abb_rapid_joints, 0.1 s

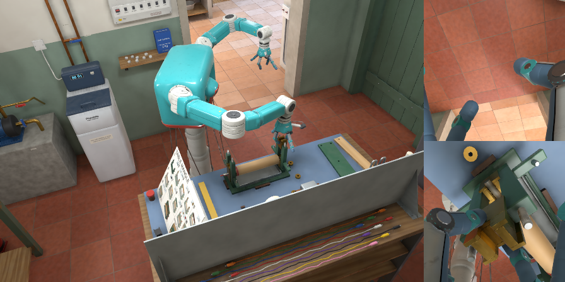R joints 83 56 -80 89 -86 83 14, 511 -264 213, 0 -3 -100, -82 -57 2, 24, tips 0 -19 123, 85 0 117, 0 19 122, -81 0 120. L joints 60 83 -50 115 -84 93 -78, 399 373 262, 1 0 -100, -55 -83 0, 52, tips 0 33 123, 92 0 112, 0 -33 123, -95 0 110. Torso joints 566. Base. Camera 434 -1442 1292, -17 72 -67, 98 15 -8
T_ROB_R: MoveAbsJ [82.6,56.2,-80.0,88.5,-85.8,83.5,13.9], vmax, fine, tool0;
T_ROB_R: g_MoveTo 24.4;
T_ROB_R: Set_thumb [0.0,-19.1,122.6];
T_ROB_R: Set_index [85.3,0.0,117.4];
T_ROB_R: Set_middle [0.0,18.7,121.8];
T_ROB_R: Set_ring [-81.2,0.0,119.9];
T_ROB_L: MoveAbsJ [59.6,82.9,-50.3,114.9,-84.5,92.8,-77.5], vmax, fine, tool0;
T_ROB_L: g_MoveTo 52.1;
T_ROB_L: Set_thumb [0.0,32.8,123.1];
T_ROB_L: Set_index [92.2,0.0,112.0];
T_ROB_L: Set_middle [0.0,-32.7,123.3];
T_ROB_L: Set_ring [-95.2,0.0,109.5];
Set_torso [566.4];
Set_base [0.0,0.0,0.0];

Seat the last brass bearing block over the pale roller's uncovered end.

T_ROB_R: MoveAbsJ [81.9,53.5,-80.4,85.3,-86.6,82.6,13.0], vmax, fine, tool0;
T_ROB_R: g_MoveTo 9.4;
T_ROB_R: Set_thumb [0.0,-6.8,116.5];
T_ROB_R: Set_index [85.1,0.0,117.6];
T_ROB_R: Set_middle [0.0,1.5,113.7];
T_ROB_R: Set_ring [-84.5,0.0,117.5];
T_ROB_L: MoveAbsJ [59.5,82.7,-50.4,114.4,-84.6,92.8,-77.8], vmax, fine, tool0;
T_ROB_L: Set_index [96.1,0.0,108.2];
T_ROB_L: Set_middle [0.0,-33.2,123.0];
T_ROB_L: Set_ring [-96.6,0.0,108.1];
